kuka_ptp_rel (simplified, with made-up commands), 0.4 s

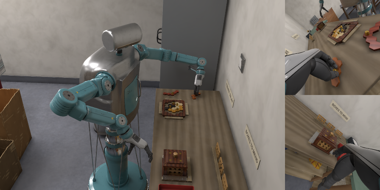R joints 27 110 -54 144 30 -38 78, 326 -372 104, 0 0 -100, 100 0 0, 96, tips 15 -12 123, 21 106 124, 4 106 125. L joints 49 61 -45 57 109 -83 -97, 447 471 24, 0 0 -100, -18 98 0, 6, tips 15 -36 125, 24 -57 125, 6 -56 126. Torso joints 340. Base. Camera 719 -1371 1136, -30 79 -53, 93 36 0

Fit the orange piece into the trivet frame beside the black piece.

R: PTP_REL {A1 0.00, A2 -0.07, A3 -0.17, A4 -0.05, A5 -0.22, A6 0.02, A7 0.09}
L: PTP_REL {A1 -1.18, A2 6.82, A3 -1.02, A4 13.38, A5 3.79, A6 2.14, A7 6.96}
L: GRIP(0.0)
